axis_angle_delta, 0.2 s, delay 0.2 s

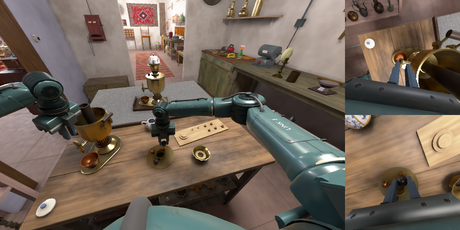R 501 -69 64, 0 0 -100, -9 -100 0, 25. L 501 292 219, 11 22 -97, 90 -43 0, 15. Base. Head -14 38. Camera 113 -21 550, 76 -19 -62, -24 -97 0

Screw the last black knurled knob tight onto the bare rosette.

right position: 0.0 0.1 -1.8; gripper: 0.0
left position: 0.0 0.0 0.0
base: 0.0 0.0 0.0
